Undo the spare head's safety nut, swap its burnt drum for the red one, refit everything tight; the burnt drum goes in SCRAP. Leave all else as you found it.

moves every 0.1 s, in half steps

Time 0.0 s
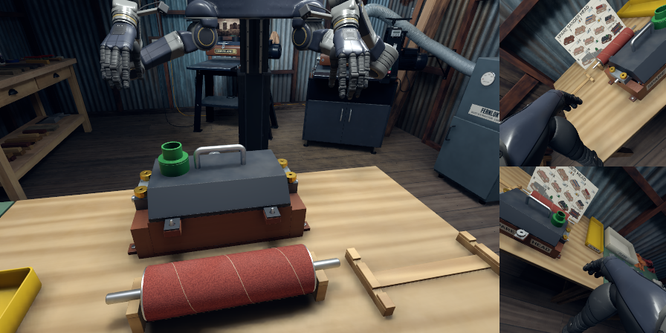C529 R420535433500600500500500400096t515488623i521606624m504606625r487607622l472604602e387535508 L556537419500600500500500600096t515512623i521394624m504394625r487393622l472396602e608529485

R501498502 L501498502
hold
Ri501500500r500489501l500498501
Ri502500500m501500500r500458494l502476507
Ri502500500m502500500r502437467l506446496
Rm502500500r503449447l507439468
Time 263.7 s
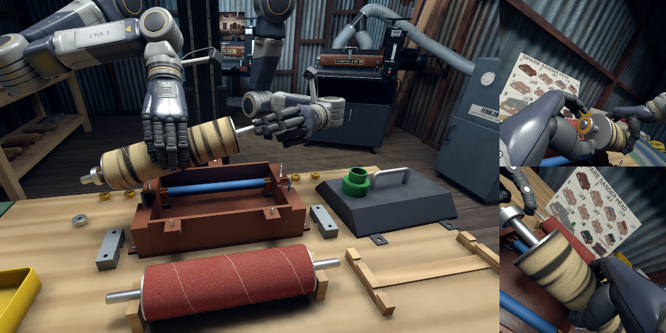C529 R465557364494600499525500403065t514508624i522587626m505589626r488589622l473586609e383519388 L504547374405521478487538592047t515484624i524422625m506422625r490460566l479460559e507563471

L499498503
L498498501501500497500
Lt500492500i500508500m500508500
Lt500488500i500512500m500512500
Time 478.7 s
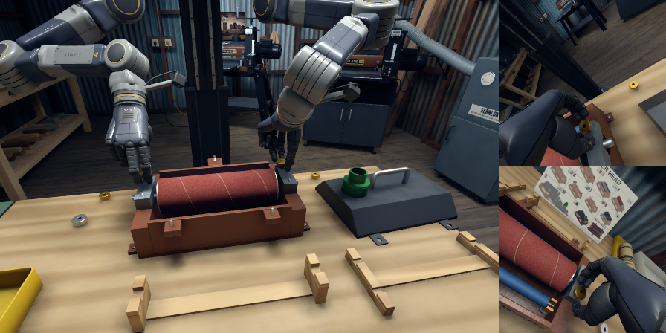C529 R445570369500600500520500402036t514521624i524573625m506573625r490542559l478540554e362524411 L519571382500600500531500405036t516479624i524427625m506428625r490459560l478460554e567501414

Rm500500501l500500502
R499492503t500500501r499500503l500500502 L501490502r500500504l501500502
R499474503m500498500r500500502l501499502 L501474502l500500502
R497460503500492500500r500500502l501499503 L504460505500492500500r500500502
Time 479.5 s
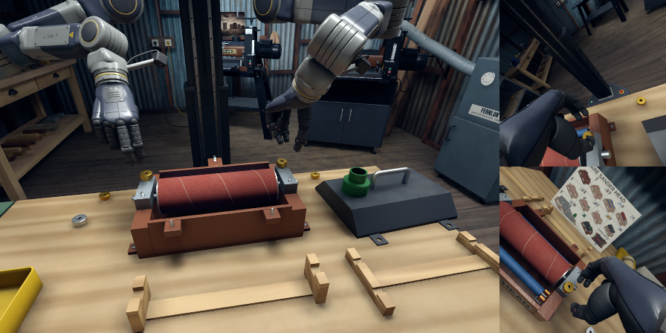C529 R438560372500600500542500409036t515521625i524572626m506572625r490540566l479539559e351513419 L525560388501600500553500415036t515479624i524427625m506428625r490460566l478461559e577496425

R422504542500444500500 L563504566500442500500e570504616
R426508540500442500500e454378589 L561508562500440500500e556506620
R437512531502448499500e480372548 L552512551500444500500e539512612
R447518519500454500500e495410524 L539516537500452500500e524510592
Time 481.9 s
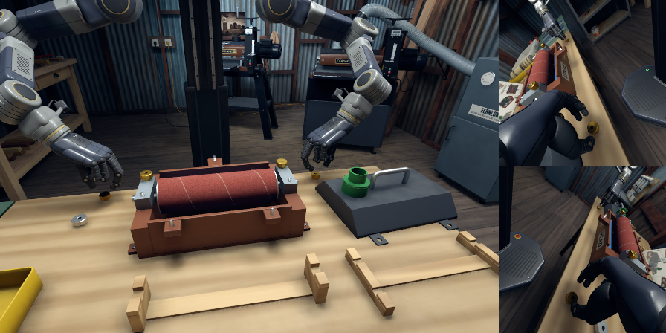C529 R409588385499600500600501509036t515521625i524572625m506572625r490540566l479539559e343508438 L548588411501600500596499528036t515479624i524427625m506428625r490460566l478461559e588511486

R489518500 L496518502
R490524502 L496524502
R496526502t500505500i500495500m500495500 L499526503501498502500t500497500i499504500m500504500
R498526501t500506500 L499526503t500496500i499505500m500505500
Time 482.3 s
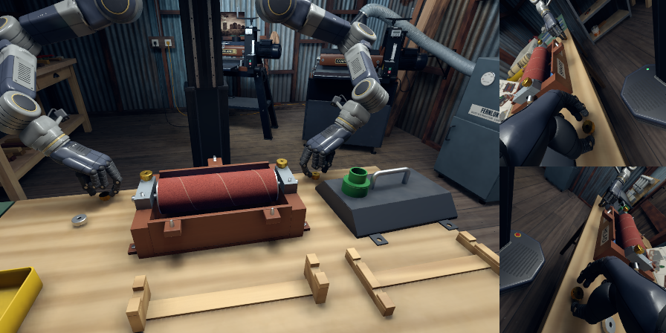C529 R407594385500600500600500508031t515523625i524570626m506570626r490540566l479539559e344511439 L547594411499600501596500529033t515477624i524429625m506430625r490460566l478461559e587515485

R501522502t500506500i500494500m500495500 L498520501m500505500
R501512502t500506500i500494500m500495500 L498510501t500497501i500504500m500505500
Rt500505500i500494500m500495500 Lt500497500i500504500m500505500
Rt500505500i500494500m500495500 L501500502t500497500i500504500m500505500
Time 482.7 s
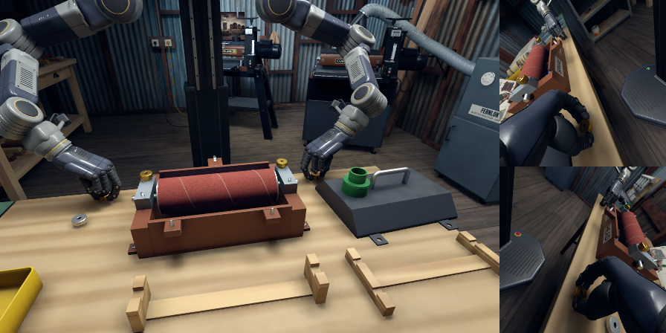C529 R407596385500600500600500508020t515528625i524564626m506564626r490540566l479539559e345513439 L547596411500600501596500529023t515473624i523435625m506436626r490460566l478461559e586517485

Rt500503499i500498499m500499499 Lt500495500i500505500m500505500
Rt501509497i499496498m500497498r500500499l500501499 Li500504500m500501500
Rt502516495i499494498m500494497r500500497l500500498 Lt500501500i500505500
Rt502519494i499491498m500492497l501500497 L499500503t500494498i500502499m500504498r500500499
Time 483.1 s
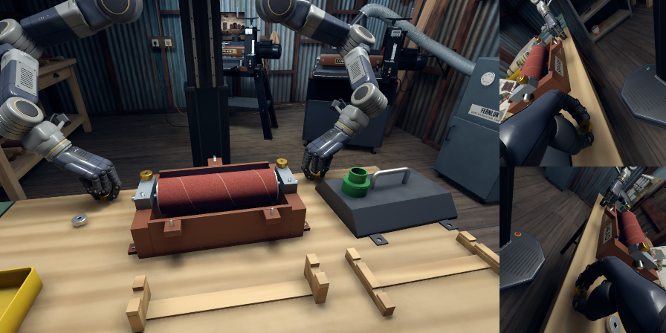C529 R407596385500600500600500508018t515530624i524563626m506564625r490540564l479539558e345513439 L547596411500600501596500529021t515474625i524438626m506437626r490460566l478461559e586517485

Rr500500497l501500497 Lt501487496i499504498m500508497r500500497l501500498
Ri498491497m500491497r500500497 Lt501486496
Ri498491497r500500497l500500498 Lt501487497i499505499m500506498r500500497l501500497
R499490503r500500497l500500498 L501488502498498501500r500500497
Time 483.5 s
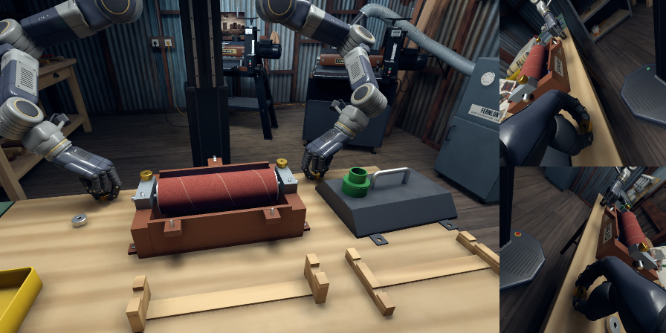C529 R407596385500600500600500508018t515531624i524563626m507564625r490540561l479539555e345513439 L547596411499600500596500529019t515471624i524437625m506438626r490460563l479461557e586517485

R498474501500496500500 L501470502498496501500i499506498m500507497r500500497l501500498
R498448501500484500500r500501497l500501498e492468486 L499446503500482500500t501487497r500500497l500500498e507466521
R500424500500468500500e492454468 L498420501500462500500r500500497l500500498e507450541
R505410498500450500500e498450451 L497408497500444500500t501485496i499507498m499508497l500500498e501444552
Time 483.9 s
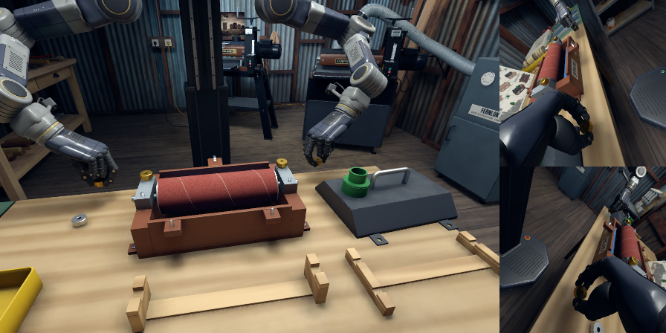C529 R407583385500600500597500526018t515531624i524563626m507564625r491541558l479540553e343507436 L547582411500600500588500548019t515471624i524438625m507439625r490460559l479461554e587510491

R512408492500434500500r499501499l500501499e507450429 L492408488500430500500t501483495m499509497r500499497l500499498
R518418487502432499500e519458417 L489422481499426498500i499508498l500499498e506424524
R523442483502442499500e527470420 L486446478500436500500e515414489
R524460480500450500500r500501499l500501499e531480427 L482462475501446502500r499499499l500499499e514430474
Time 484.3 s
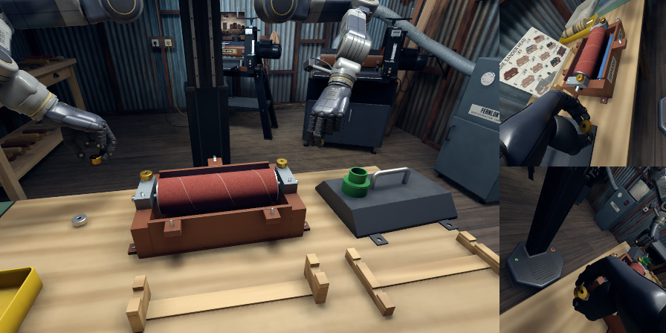C529 R412567382501600500574500567018t515531624i524563626m507564625r490541557l478541552e347498419 L545567406501600500554499584018t515471624i524438625m506439626r490459557l479460552e588493496

R526468480500452500500e536482429 L480468474501450502500e512472473
R532474479500450500500e543486426 L476474471501448502500e506526475
R535478475500450500500e553488423 L476478467500446500500r500498499l500499499
R538482472500450500500e560488425 L477480460497444499500
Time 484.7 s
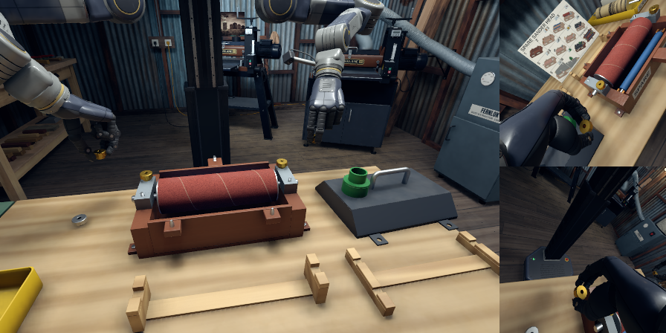C529 R419562376501600500543499590018t515531624i524563626m507564625r490542556l478542551e356495403 L540562399500600501518499598018t515471624i524438625m506439626r490457556l478458551e590496489

R552486459500440500500e582492415 L471484445499436498500
R567490448498430501500e608494408 L462488430500424500500
R575492442498428501500e623492414 L456492421498420501500
R575492442500430500500e628492429 L453494420499424498500
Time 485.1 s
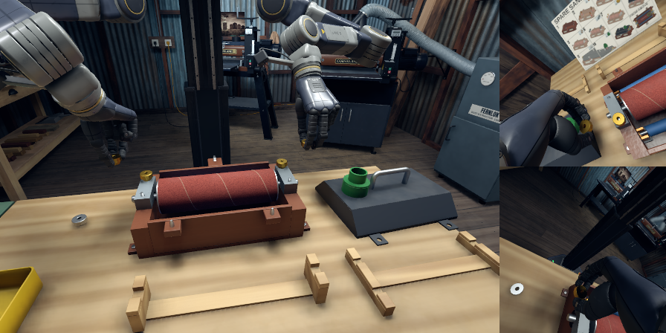C529 R434560364500600501493499600018t515531624i524563626m507564625r490542556l478542551e378493385 L532560383500600500463500593018t515471624i524438625m506439626r490457556l478458551e587516460

R570492446500436500500e627494445 L453494425499430498500
R563494454498444501500e613492464 L454492431499434498500
R549502467498454501500e595500477 L460500446500444500500
R532516479498464501500e569504488 L471514465500458500500
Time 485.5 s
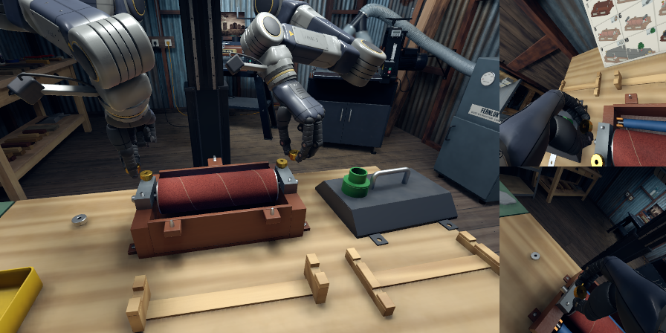C529 R446560354499600501455499589018t515531624i524563626m507564625r490542556l478542551e402491376 L523560369500600500426500567018t515471624i524438625m506439626r490457556l478458551e570523428

R517528490499474498500 L484528483500470500500
R505532498499480498500 L495534494499476498500
R501528502498488501500 L498528501499484498500
R499510503498494501500 L498512501
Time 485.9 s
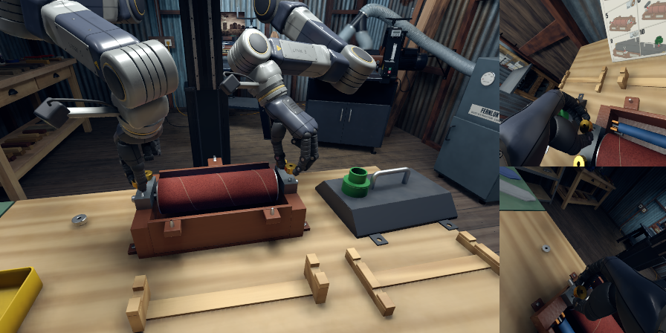C529 R448566353500600501443499582018t515531624i524563626m507564625r490542556l478542551e408494376 L521566367501600500416501555018t515471624i524438625m506439626r490457556l478458551e563527424

Rt503517495i498491497r500501499
R499498503
hold
hold
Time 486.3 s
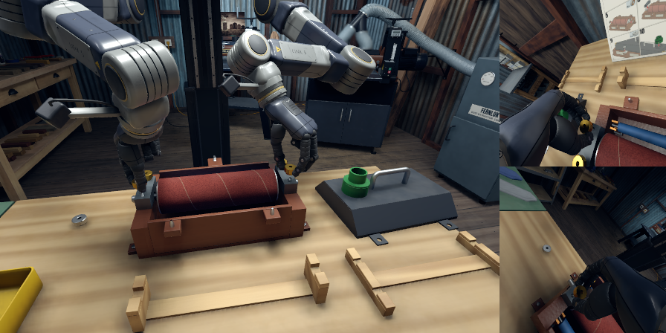C529 R448566353500600500443499582018t516530624i524563626m507563625r490543556l478542551e408494376 L521566367501600500416501555018t515471624i524438625m506439626r490457556l478458551e563527424

hold
hold
R498498505
hold
hold
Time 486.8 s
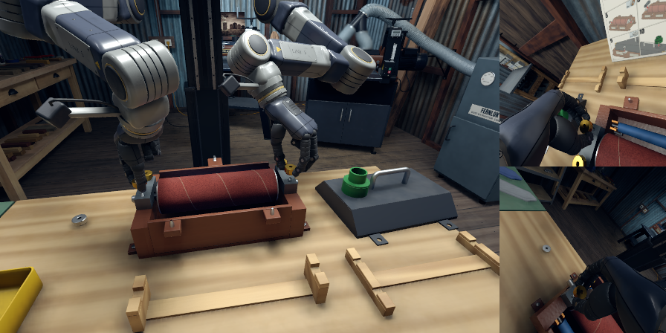C529 R448566354500600500443499582018t516530624i524563626m507563625r490543556l478542551e408494376 L521566367501600500417501555018t515471624i524438625m506439626r490457556l478458551e563527424

hold
R500508500 L501508502501500502500
R500518500 L502516504
R501520502499500498500 L500518504
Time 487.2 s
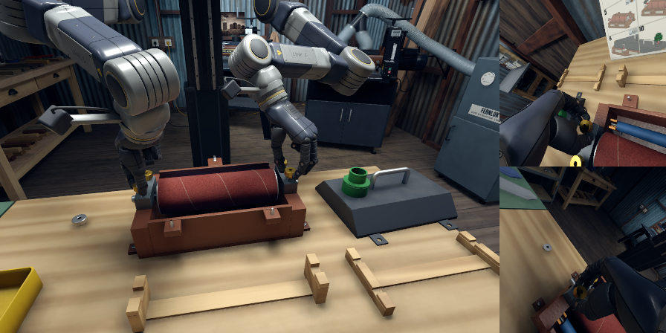C529 R448569353500600500443499582018t516530624i524563626m507563625r490543556l478542551e409496376 L522569367500600501417500555018t515471624i524438625m506439626r490457556l478458551e563528425

R501514502499506498500 L499514503498506501500
R499508503500536500500e495510502 L500508500498534501500e530488522
R499502503500568500500e477514504 L499502503500568500500e556472541
R499502503500592500500 L499500503500592500500
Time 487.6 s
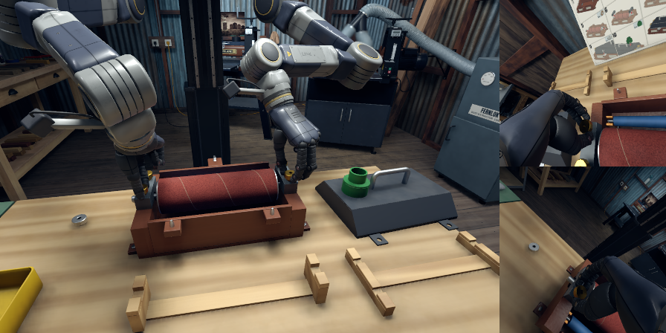C529 R448570353500600500475500597018t516530624i524563625m507563625r490543556l478542551e406498376 L522570367500600500441500581018t516471624i524438625m506439626r490457556l478458551e570526430

R501502502499604498500t501517495m499493497e434522514 L498500501500604500500e573456570
R499502503499606498500 L499502503500606500500
R499502503500604500500e415518530 L499502503501604502500e554432552
R501502502500592500500 L497502503501590502500
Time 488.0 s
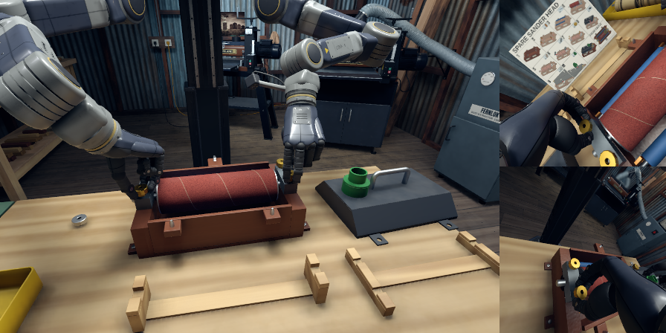C529 R447570353499600500550500587017t515530624i524562625m506563625r490543556l478542551e389502381 L522570367501600501515499599018t516471624i524438625m506439626r490457556l478458551e584514444

R501502502499578498500 L499502503501576502500
R501500502499572498500e437510535 L499502503501570502500
R500500500499568498500 L499502503500566500500
R500502500499566498500e448502535 L499500503500564500500
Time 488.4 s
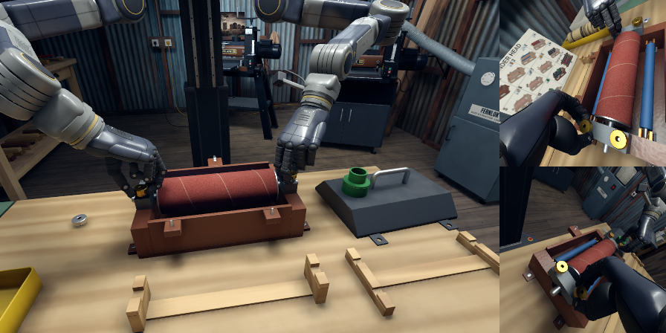C529 R447570353500600500587500549017t515530624i524562625m506563625r490543556l478542551e375504389 L522570367501600500562499578018t516471624i524438625m506439626r490457556l478458551e588501445

R501502502500566500500 L501500502500564500500
R500500500500570500500 L501502502500570500500e484546485
R500502500500580500500e453482537 L499502503502580499500
R500502500498584501500e461452526 L499500503503586501500
